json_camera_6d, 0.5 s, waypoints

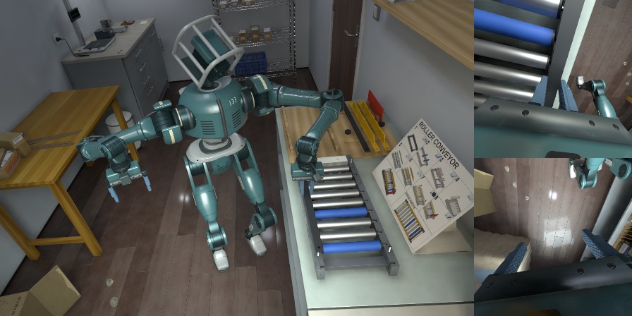R -385 129 1178, 12 79 61, 92 -31 22, 110. L 266 126 1215, 11 80 59, -99 8 8, 23. Base. Camera 972, -12 -79 -61
{"right": {"position": [-0.385, 0.129, 1.178], "rotation": [-0.365, -0.533, 0.763, 0.923, -0.311, 0.225], "gripper": 0.110}, "left": {"position": [0.266, 0.126, 1.215], "rotation": [-0.017, 0.591, -0.807, -0.993, 0.082, 0.081], "gripper": 0.023}, "base": [0.000, 0.000, 0.000]}

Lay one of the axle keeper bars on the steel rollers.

{"right": {"position": [-0.385, 0.128, 1.179], "rotation": [-0.365, -0.533, 0.763, 0.923, -0.312, 0.224], "gripper": 0.110}, "left": {"position": [0.266, 0.131, 1.220], "rotation": [-0.018, 0.588, -0.809, -0.993, 0.083, 0.082], "gripper": 0.000}, "base": [0.000, 0.000, 0.000]}
